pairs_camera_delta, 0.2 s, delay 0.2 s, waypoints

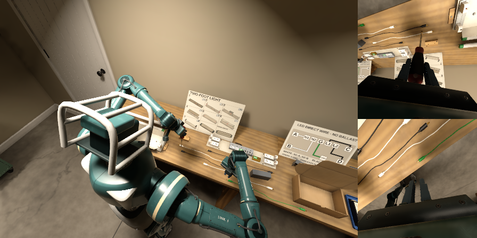R 285 322 938, -2 66 75, 70 54 -46, 14. L 20 76 960, 35 35 87, -66 -57 50, 33. Base. Camera 1050, 1 -65 -76

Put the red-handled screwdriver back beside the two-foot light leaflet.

R: position x=+0 y=+0 z=+0 | L: position x=+2 y=+0 z=+32 rotation rx=-10.6 ry=-5.0 rz=-8.7 grip=-33 | base forward=+0 left=+0 turn_left=+0.0
